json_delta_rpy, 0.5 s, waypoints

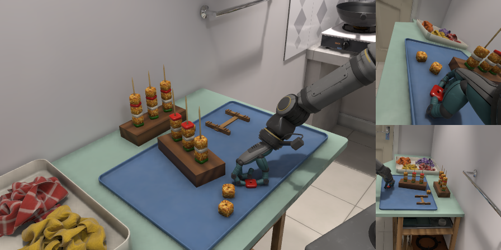R 355 187 2, -29 18 -94, 52 85 0, 14, tips 14 20 90, 15 56 91, 5 36 60. Base. Camera -141 634 578, 75 -42 -51, -51 -86 -5

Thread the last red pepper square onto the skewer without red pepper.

{"arm": {"position": {"x": 5.3, "y": 1.4, "z": 16.4}, "rotation": {"roll": -0.6, "pitch": 0.4, "yaw": -1.5}, "grip": 0.00, "thumb": {"thumb_x": 0.1, "thumb_y": 4.1, "thumb_z": -0.4}, "index": {"index_x": 1.0, "index_y": -7.3, "index_z": -2.1}, "middle": {"middle_x": 0.0, "middle_y": 0.0, "middle_z": -4.6}}, "base": {"forward": 0.1, "left": -0.2, "turn_left": 0.0}}
